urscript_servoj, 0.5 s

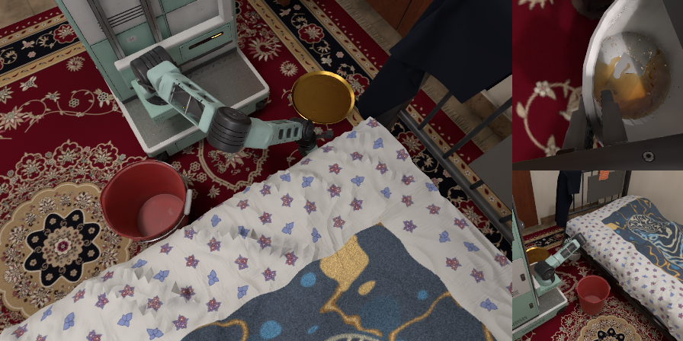R joints -7 73 49 100 70 -37 41, 665 282 117, 30 30 -91, 95 -22 24, 10. Torso joints 27. Camera 1024 -234 1364, -33 21 -92, 53 85 0
servoj([-0.1235, 1.2807, 0.8605, 1.7424, 1.2297, -0.6372, 0.7116])
rq_move(232)
set_torso([0.027])

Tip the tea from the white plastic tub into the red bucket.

servoj([-0.1617, 1.2700, 0.9088, 1.9760, 1.0558, -0.7671, 1.0267])
rq_move(255)
